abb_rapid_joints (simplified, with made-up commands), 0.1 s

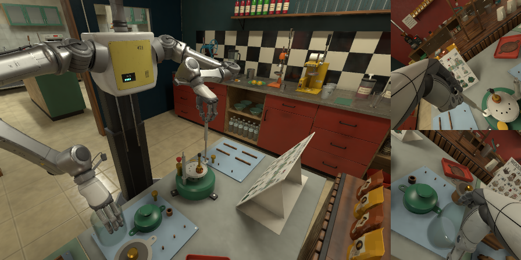R joints 55 81 -120 116 -18 -39 125, 447 -390 111, -5 1 -100, 100 0 -5, 104, tips 7 -25 126, 25 126 126, 6 127 127, -11 128 123. L joints 58 44 -71 140 29 -103 96, 521 77 348, 5 -1 -100, -100 0 -5, 5, tips 17 -38 133, 25 -59 135, 7 -61 135, -11 -47 60. Torso joints 888. Base. Camera 980 -506 700, -59 65 -48, 74 67 0
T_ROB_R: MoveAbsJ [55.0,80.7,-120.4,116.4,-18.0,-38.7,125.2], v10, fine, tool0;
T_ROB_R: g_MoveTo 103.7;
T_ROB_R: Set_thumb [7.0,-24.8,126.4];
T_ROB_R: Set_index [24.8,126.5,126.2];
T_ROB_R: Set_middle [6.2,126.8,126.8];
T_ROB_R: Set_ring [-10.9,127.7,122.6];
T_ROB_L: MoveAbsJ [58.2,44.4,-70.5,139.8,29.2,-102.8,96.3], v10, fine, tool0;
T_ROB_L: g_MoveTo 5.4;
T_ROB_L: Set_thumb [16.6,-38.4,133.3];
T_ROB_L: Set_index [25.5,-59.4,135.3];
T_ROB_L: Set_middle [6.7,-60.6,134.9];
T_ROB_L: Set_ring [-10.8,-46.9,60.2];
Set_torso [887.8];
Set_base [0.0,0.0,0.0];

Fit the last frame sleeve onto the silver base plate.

T_ROB_R: Set_thumb [6.6,-25.0,126.6];
T_ROB_R: Set_index [24.7,126.0,125.7];
T_ROB_R: Set_middle [6.1,126.8,126.8];
T_ROB_R: Set_ring [-11.0,127.7,122.6];
T_ROB_L: MoveAbsJ [57.5,44.3,-71.2,139.3,28.1,-102.3,96.2], v30, fine, tool0;
T_ROB_L: g_MoveTo 0.0;
T_ROB_L: Set_thumb [13.6,-54.4,127.4];
T_ROB_L: Set_index [24.1,-50.6,132.0];
T_ROB_L: Set_middle [5.9,-52.6,131.0];
T_ROB_L: Set_ring [-10.8,-46.3,60.1];
